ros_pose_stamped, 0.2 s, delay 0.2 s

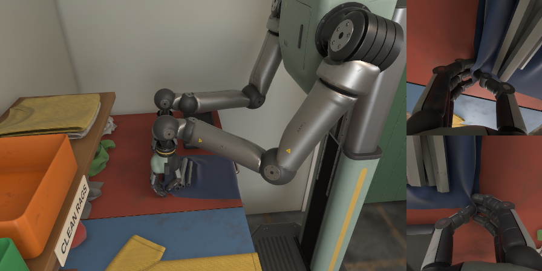R 543 -121 823, 11 0 -99, 98 14 11, 0, tips 0 -5 142, 23 5 144, 0 12 146, -23 3 144. L 533 75 825, 11 1 -99, -99 -11 -11, 2, tips 0 7 142, 23 -6 144, 0 -12 146, -23 -5 144. Base. Camera 444 830 1511, -5 -84 -54, -100 7 -3
right_pose: {position: {x: 0.5429, y: -0.1209, z: 0.8230}, orientation: {x: 0.656, y: 0.752, z: 0.036, w: 0.040}}
right_gripper: {position: 0.0000}
right_thumb: {thumb_x: 0.0000, thumb_y: -0.0054, thumb_z: 0.1423}
right_index: {index_x: 0.0230, index_y: 0.0053, index_z: 0.1440}
right_middle: {middle_x: 0.0000, middle_y: 0.0116, middle_z: 0.1461}
right_ring: {ring_x: -0.0230, ring_y: 0.0027, ring_z: 0.1436}
left_pose: {position: {x: 0.5331, y: 0.0748, z: 0.8245}, orientation: {x: -0.745, y: 0.665, z: -0.038, w: 0.037}}
left_gripper: {position: 0.0017}
left_thumb: {thumb_x: 0.0000, thumb_y: 0.0072, thumb_z: 0.1423}
left_index: {index_x: 0.0230, index_y: -0.0062, index_z: 0.1439}
left_middle: {middle_x: 0.0000, middle_y: -0.0122, middle_z: 0.1462}
left_ring: {ring_x: -0.0230, ring_y: -0.0052, ring_z: 0.1445}
base: {forward: 0.0000, left: 0.0000, turn_left: 0.000}

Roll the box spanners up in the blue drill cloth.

right_pose: {position: {x: 0.5645, y: -0.1213, z: 0.8233}, orientation: {x: 0.656, y: 0.752, z: 0.049, w: 0.055}}
right_thumb: {thumb_x: 0.0000, thumb_y: 0.0056, thumb_z: 0.1373}
right_index: {index_x: 0.0230, index_y: 0.0032, index_z: 0.1431}
right_middle: {middle_x: 0.0000, middle_y: 0.0021, middle_z: 0.1431}
right_ring: {ring_x: -0.0230, ring_y: 0.0016, ring_z: 0.1434}
left_pose: {position: {x: 0.5557, y: 0.0749, z: 0.8245}, orientation: {x: -0.744, y: 0.664, z: -0.054, w: 0.051}}
left_gripper: {position: 0.0000}
left_thumb: {thumb_x: 0.0000, thumb_y: -0.0030, thumb_z: 0.1373}
left_index: {index_x: 0.0230, index_y: -0.0035, index_z: 0.1428}
left_middle: {middle_x: 0.0000, middle_y: -0.0036, middle_z: 0.1433}
left_ring: {ring_x: -0.0230, ring_y: -0.0010, ring_z: 0.1427}
base: {forward: 0.0001, left: 0.0000, turn_left: 0.000}
